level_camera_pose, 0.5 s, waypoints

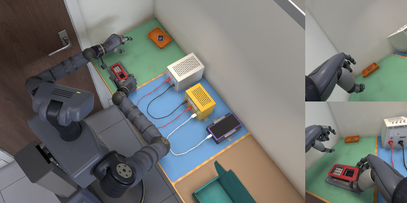R -159 1476 829, -40 69 60, 84 2 54, 29, tips 15 17 124, 15 76 125, 6 45 63, -10 43 56, -22 41 51. L -144 1405 1001, 62 68 39, -57 73 -37, 47, tips 15 -4 123, 15 -89 124, 6 -43 74, -10 -40 66, -21 -39 59. Base. Camera 2372, 0 91 42, 100 0 0
R460869457460569560584502554029t500500500i500500500m500500500r500500500l500500500 L464851500562568539443573463047t500500500i500500500m500500500r500500500l500500500 B500500500

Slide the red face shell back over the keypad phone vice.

R461871457460569560584502554014t501522495i502478495r500499500l501500500
